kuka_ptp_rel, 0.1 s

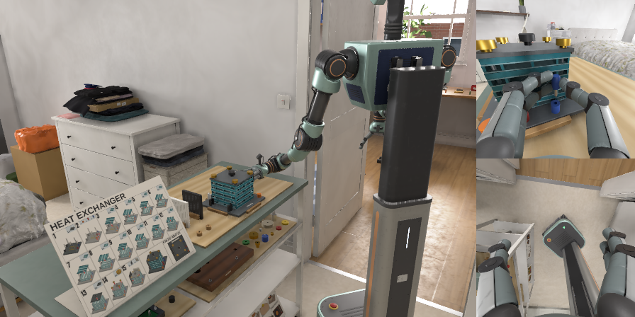R joints -4 -7 114 -7 -109 127, 384 -209 127, -1 0 -100, -64 -77 0, 126, tips 0 -80 143, 12 78 144, -12 79 144. L joints 8 9 50 -70 -100 -150, 312 545 93, -35 94 -5, 94 35 -5, 9, tips 0 14 146, 12 -12 147, -12 -12 147. Torso joints 917. Base. Camera -1257 933 759, 92 -22 -33, -25 -97 -3

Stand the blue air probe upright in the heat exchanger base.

L: PTP_REL {A1 0.67, A2 -0.06, A3 -1.62, A4 0.03, A5 0.38, A6 0.89}
L: GRIP(0.0)
